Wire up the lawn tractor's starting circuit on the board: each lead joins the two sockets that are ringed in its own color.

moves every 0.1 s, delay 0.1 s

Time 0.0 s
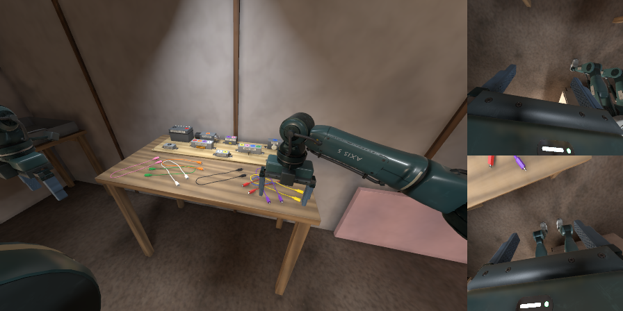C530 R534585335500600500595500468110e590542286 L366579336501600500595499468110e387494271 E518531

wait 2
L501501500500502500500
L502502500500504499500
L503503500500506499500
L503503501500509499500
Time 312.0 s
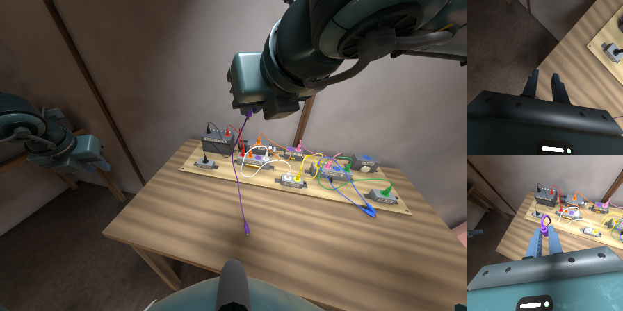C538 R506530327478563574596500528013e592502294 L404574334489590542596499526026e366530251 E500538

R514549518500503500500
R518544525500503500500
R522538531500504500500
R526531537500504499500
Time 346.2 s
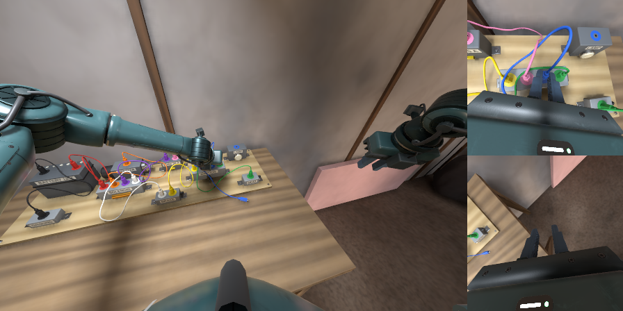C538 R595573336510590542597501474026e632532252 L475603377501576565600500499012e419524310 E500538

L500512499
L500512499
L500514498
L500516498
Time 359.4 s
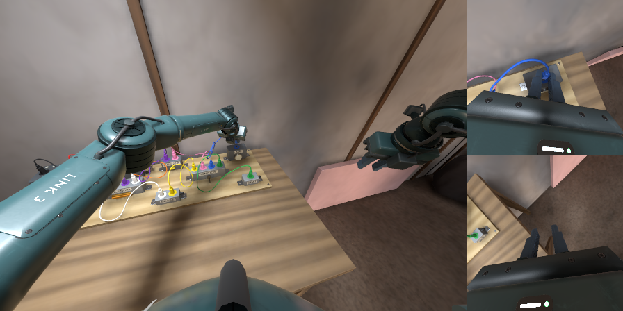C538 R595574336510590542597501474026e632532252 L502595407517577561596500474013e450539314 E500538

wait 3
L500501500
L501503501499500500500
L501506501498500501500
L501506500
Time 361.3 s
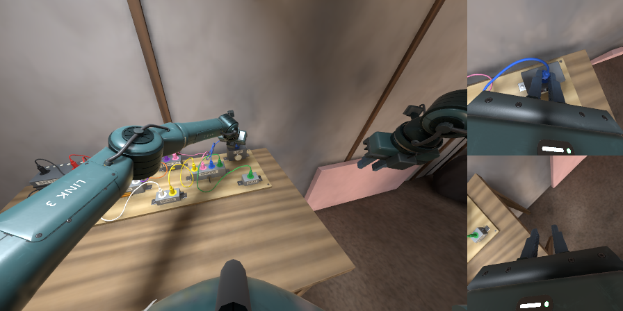C537 R595573336510590542597501474026e632532253 L503601408516577561596500474013e453543314 E500538

L499519498
L499521498
L499519498
L499521497
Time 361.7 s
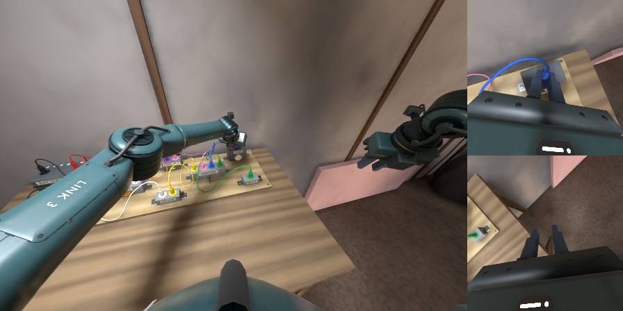C537 R595573336510590542597501474026e632532253 L503602408517577562596500474013e452544314 E500538

L499523497
L499526497
L499527496
L500502502499500500500
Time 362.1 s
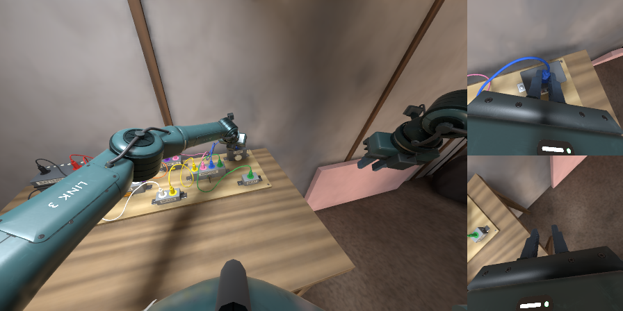C537 R595573337510590542597501474026e632532253 L503603409517576563597500474014e452544315 E500538

L500502502
hold
hold
hold
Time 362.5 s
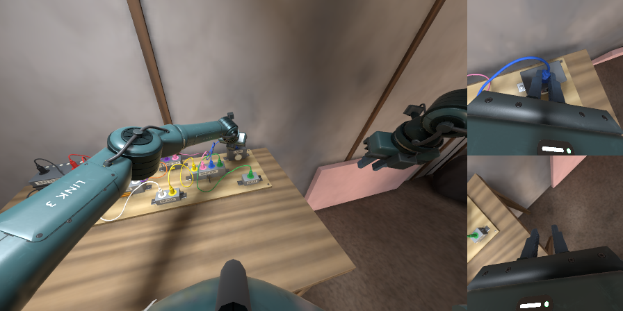C538 R595573336510590542597501474026e632532252 L503602408517576562596500474013e452544314 E500538

hold
L500499502
L500497502
L500496502
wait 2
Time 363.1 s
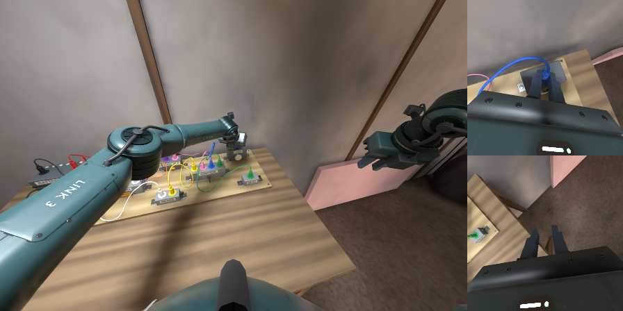C538 R595574336510590542597501474026e632532252 L503602408517577562596500474013e452543313 E500538

L500500500500500500500
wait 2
R500501500
L500500500500500500510
L500500500500500500508
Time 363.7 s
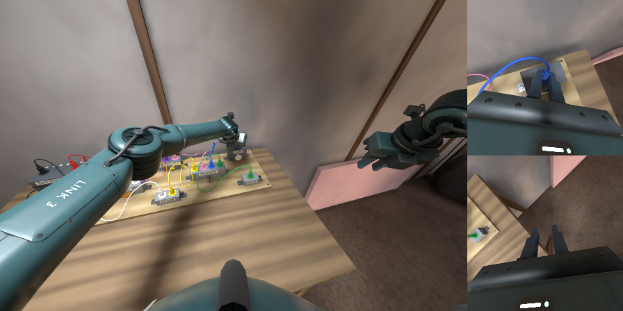C538 R595574336510590542597501474026e632532252 L503602408517577562596500474014e452544313 E500538

hold
hold
L499495498
L497483492501499500500
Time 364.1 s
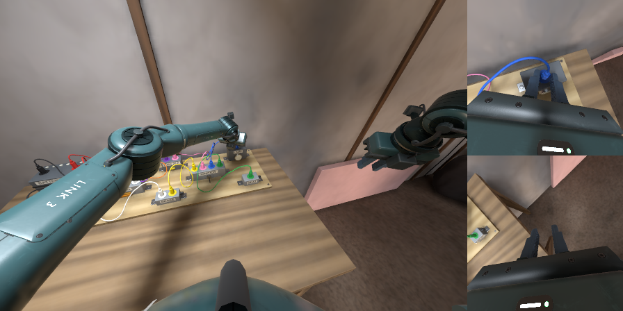C538 R595574336510590542597501474026e632532252 L503602408517577562596500474021e452544313 E500538

L493473484500498500500
L485467476498496500500
L476470470497494500538
L465479468496493500500
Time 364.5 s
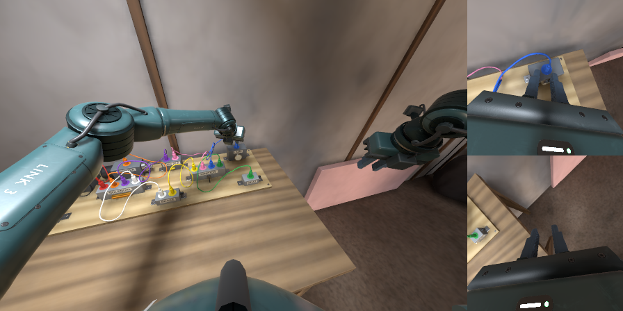C538 R595574336510590542597501474026e632532252 L498590400514577562598500478021e442532314 E500538

L457488468496493500500
L454493469496494501500
L454494470496494501500
L453494470496493500500
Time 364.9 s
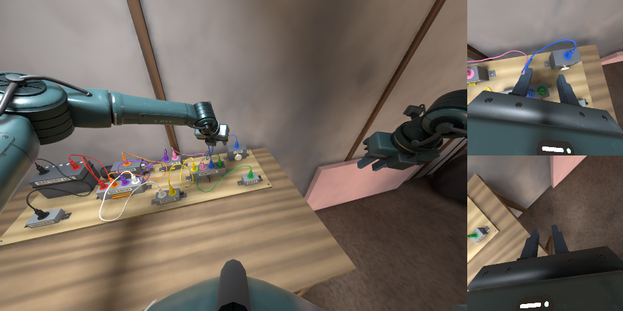C538 R595574336510590542597501474026e632532252 L480585386508580560599500487053e423520310 E500538

L453494470496493500500
L453494469496493500500e461487476
L453494469496493501500
L453494469496493501500
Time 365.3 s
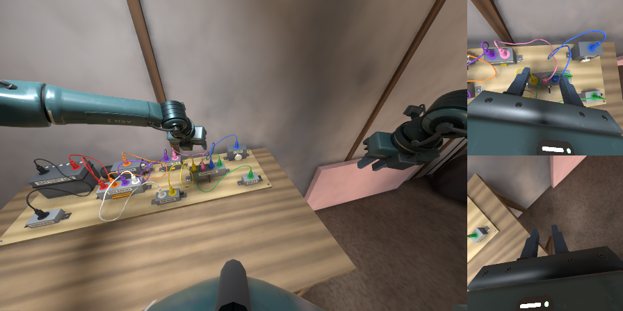C538 R595574336510590542597501474026e632532252 L461582373502583556600499497059e405515301 E500538

L453494470496493500500
L453494470495493500500
L453494469496494500500
L453494469496494500500e463515462
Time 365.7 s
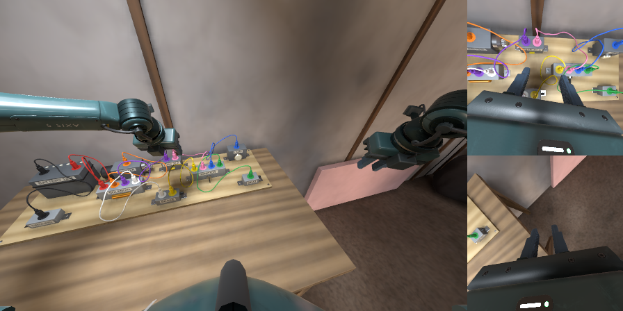C538 R595574336510590542597501474026e632532252 L444580362497585552600499506059e389513288 E500538

L453494470496493500500e467516461
L453494470496493500500
L454493470496493500500
L454493469496493500500
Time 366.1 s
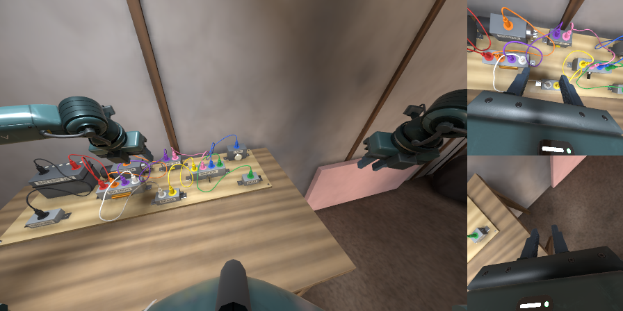C538 R595574336510590542597501474026e632532252 L422576347493588547599499517059e375519271 E500538

L456494471496493500500
L463495476497495499500
L473496483498496500500
L486498492
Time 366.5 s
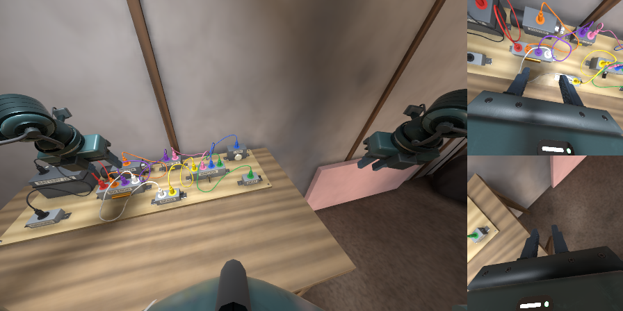C538 R595574336510590542597501474026e632532252 L405574336490590543597499525059e367528254 E500538

hold
hold
hold
hold
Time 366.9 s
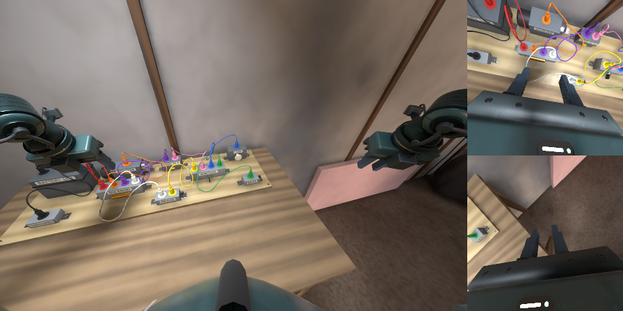C538 R595574336510590542597501474026e632532252 L403574335489590542597500526059e366530251 E500538

hold
hold
hold
hold
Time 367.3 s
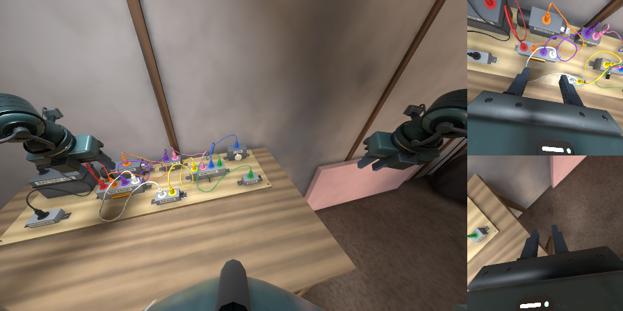C538 R595574336510590542597501474026e632532252 L403574335489590542597500526059e366530251 E500538

hold
hold
hold
hold
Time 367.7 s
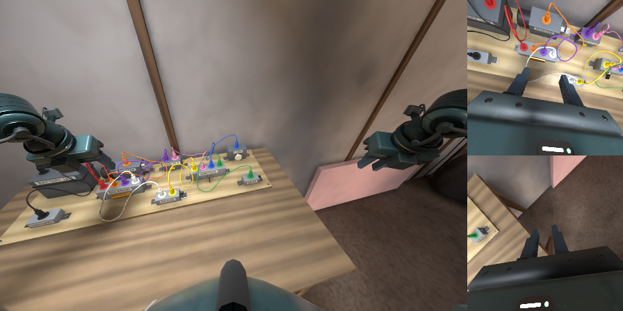C538 R595574336510590542597501474026e632532252 L403574335489590542597500526059e366530251 E500538

done
